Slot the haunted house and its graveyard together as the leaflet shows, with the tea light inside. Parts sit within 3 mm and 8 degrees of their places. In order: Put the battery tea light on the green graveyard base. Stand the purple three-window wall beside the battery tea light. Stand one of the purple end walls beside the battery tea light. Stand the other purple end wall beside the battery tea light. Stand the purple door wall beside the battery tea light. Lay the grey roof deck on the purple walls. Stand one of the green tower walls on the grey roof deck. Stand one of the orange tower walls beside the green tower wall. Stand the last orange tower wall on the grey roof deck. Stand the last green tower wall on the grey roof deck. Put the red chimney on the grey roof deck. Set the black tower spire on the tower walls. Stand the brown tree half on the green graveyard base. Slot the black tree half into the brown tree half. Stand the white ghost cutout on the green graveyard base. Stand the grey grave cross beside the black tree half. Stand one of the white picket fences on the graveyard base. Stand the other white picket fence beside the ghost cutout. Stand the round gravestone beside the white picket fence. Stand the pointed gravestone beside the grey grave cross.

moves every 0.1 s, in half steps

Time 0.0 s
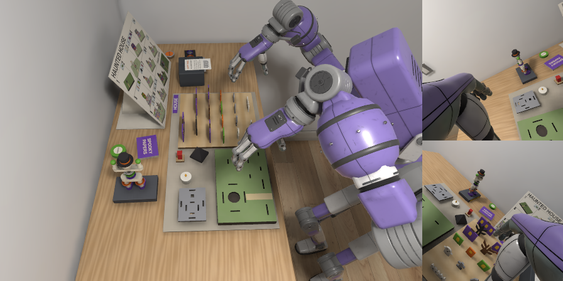C552 R534664450500600500404500473096t515488623i521606624m504606625r487607622e600666490 L529642352500600500596500527096t515512623i521394624m504394625r487393622e583621294

hold
B498501495
B495505481
B490509463
B485513447
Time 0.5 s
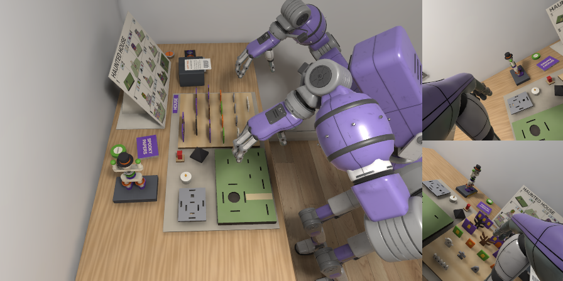C552 R543664456500600500402500480096t515488623i521606624m504606625r487607622e609666492 L531642359500600500598500520096t515512623i521394624m504394625r487393622e581621297

B483516438
B482517433
B483516437
B485513447
B489510461
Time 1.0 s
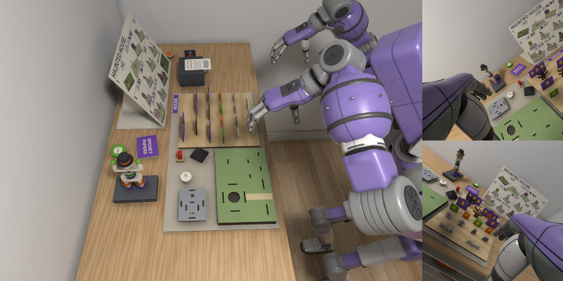C552 R574664471500600500400500502096t515488623i521606624m504606625r487607622e647666491 L542642379500600500600500498096t515512623i521394624m504394625r487393622e577621307

B494505479
hold
hold
hold
hold
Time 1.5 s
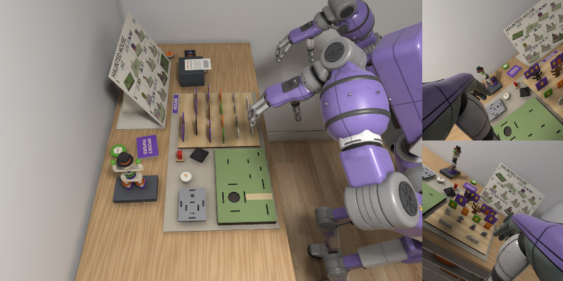C552 R577664472500600500400500504096t515488623i521606624m504606625r487607622e653666491 L543642381500600500600500496096t515512623i521394624m504394625r487393622e576621309

hold
hold
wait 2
Rr500498500
Ri501500500m501500500r500475500
Ri502500500m502500500r501445484
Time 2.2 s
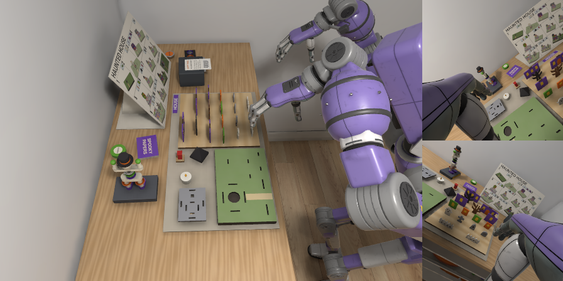C552 R577664472500600500400500504096t515488623i522605624m505606625r487590622e653666491 L543642381500600500600500496096t515512623i521394624m504394625r487393622e576621309

Ri502500500r502442458
Rr502463447
Rr501490465
Rr501499485
Rr501500495
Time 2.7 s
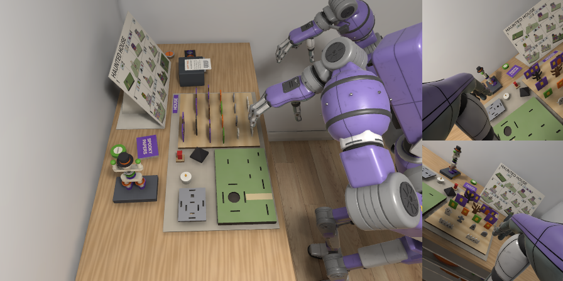C552 R577664472500600500400500504096t515488623i523606624m506606625r490541568e653666491 L543642381500600500600500496096t515512623i521394624m504394625r487393622e576621309

hold
hold
R499502502
R496502503497500501500
R496504503
R495506504497500501500
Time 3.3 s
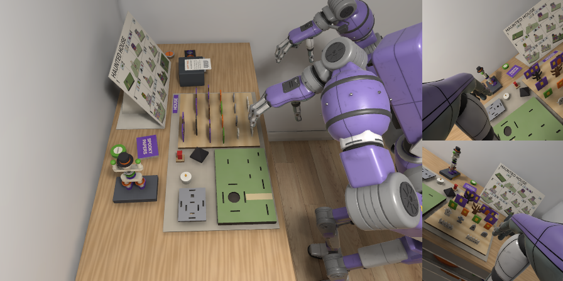C552 R577665473500600499400500504096t515488623i523606624m506606625r490540566e653666491 L543642381500600500600500496096t515512623i521394624m504394625r487393622e576621309

R493508505496500503500e498512499 Le500500500
R493510505495500502500e498514499
R490510506495500502500e499516497
R488512505494500504500e496512498
R486514506494500504500e496516498
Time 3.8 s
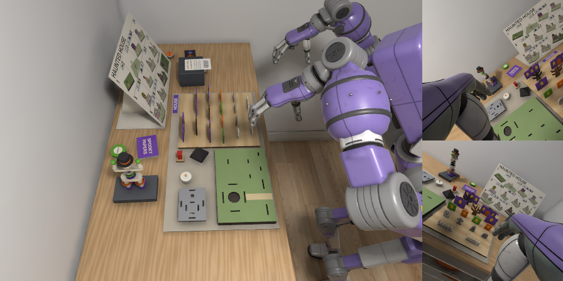C552 R575667474498600495400498504096t515488623i523606624m506606625r490540566e653670491 L543642381500600500600500496096t515512623i521394624m504394625r487393622e576621309

R484516505494500504500e498518499
R481518506491498504500e498520499
R479520505491498504500e492522498
R479522502491498504500e487524498
R473520500490496506500e487522498
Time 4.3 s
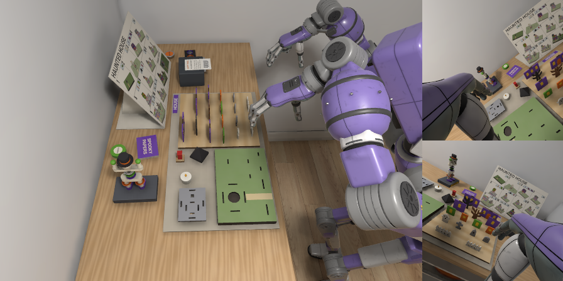C552 R569672475494599487400495503096t515488623i523606624m506606625r490540566e651675490 L543642381500600500600500496096t515512623i521394624m504394625r487393622e576621309

R470524498490496506500e487524498
R467524494490496506500e483522498
R466524492490494506500e481526497
R462524487490492506500e475526496
R458524481493492505500e471524496
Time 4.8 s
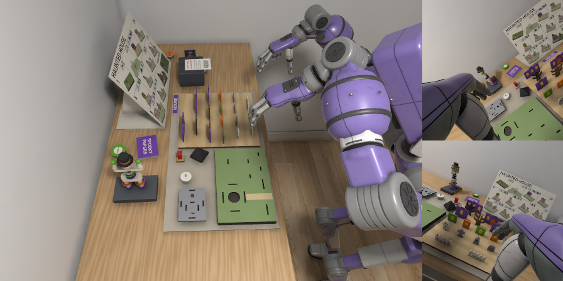C552 R560678473490597477401490498096t515488623i523606624m506606625r490540566e646681490 L543642381500600500600500496096t515512623i521394624m504394625r487393622e576621309

R456522477493492505500e471522496
R453520474492490507500e469520495
R449518467494488508500e462518494
R449516465496488507500e461518493
R449514460496488507500e454512492
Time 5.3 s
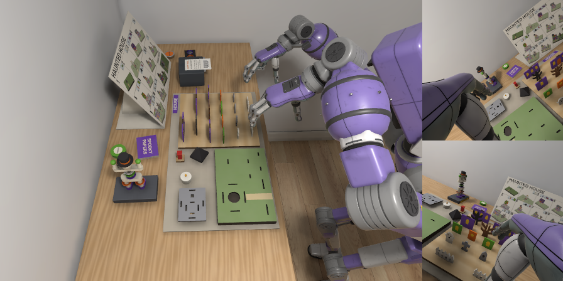C552 R547683465488595471402484490096t515488623i523606624m506606625r490540566e636685489 L543642381500600500600500496096t515512623i521394624m504394625r487393622e576621309

R448512457496488507500e453508491
R448508453499488506500
R449506451503486508500e453496491
R451504450504486506500e455494491
R452504448503490504500e452492489
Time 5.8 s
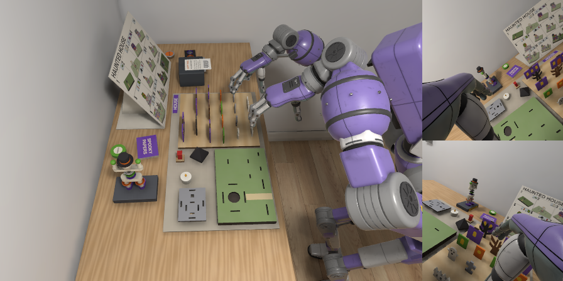C552 R534685452487594470405479477096t515488623i523606624m506606625r490540566e624685486 L543642381500600500600500496096t515512623i521394624m504394625r487393622e576621309

R453504447501494498500e446488486
R457506444497498492500e444490482
R460504441497502487500e441486479
R462500438500504487500e442480477
R464494439504506488500e440470476
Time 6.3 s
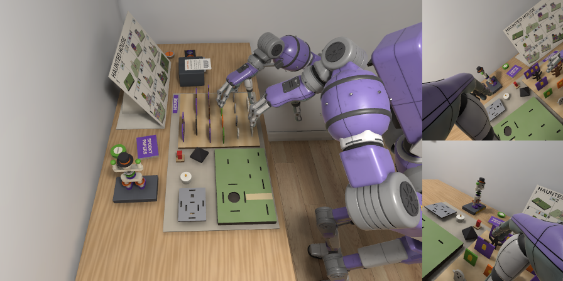C552 R523686437495595469404487476096t515488623i523606624m506606625r490540566e609681481 L543642381500600500600500496096t515512623i521394624m504394625r487393622e576621309

R467490442508506488500e444468473
R470488449510506489500e448464473
R475484453511508492500e455458474
R477484461513508496500e461458475
R480480465515508497500e465456475
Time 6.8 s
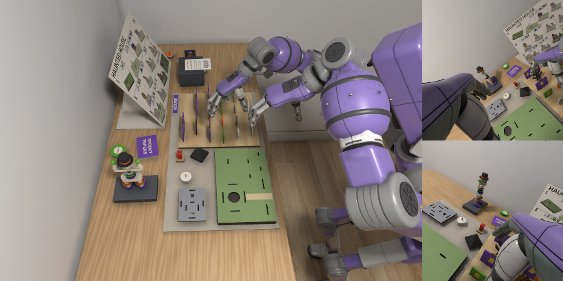C552 R515683425502598478402498481096t515488623i523606624m506606625r490540566e595671474 L543642381500600500600500496096t515512623i521394624m504394625r487393622e576621309

R481480472515510497500e468456475
R482478477514510498500e477454479
R486478484513510500500e484456483
R489480487513510502500e486462484
R488480492513510502500e488464485
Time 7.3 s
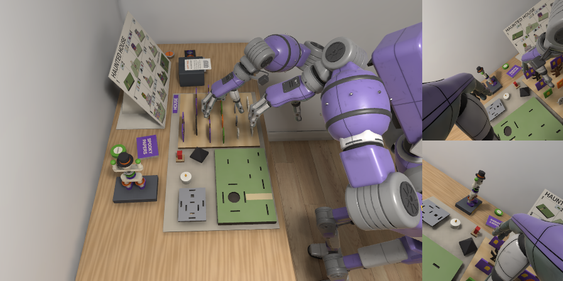C552 R511677420502600491400501490096t515488623i523606624m506606625r490540566e589659469 L543642381500600500600500496096t515512623i521394624m504394625r487393622e576621309

R491484495513508502500e489470483
R492484498511508501500e495472488
R495488497508506502500
R496490500505504503500
R497494501504502502500
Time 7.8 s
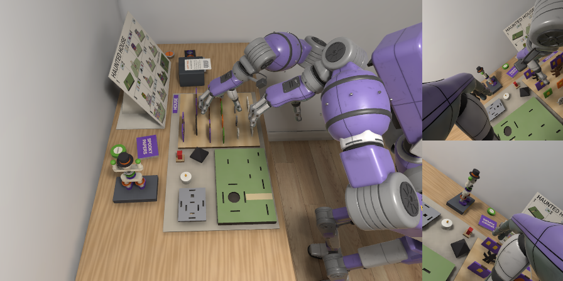C552 R509674419500600499400500496096t515488623i523606624m506606625r490540566e587654466 L543642381500600500600500496096t515512623i521394624m504394625r487393622e576621309

hold
hold
R499500497i500498501 L500502496
R494496490t500506501i500491501m500494500 L499508472505508503500
R487494482t500511501i500486501m500488500 L496516446512514508500
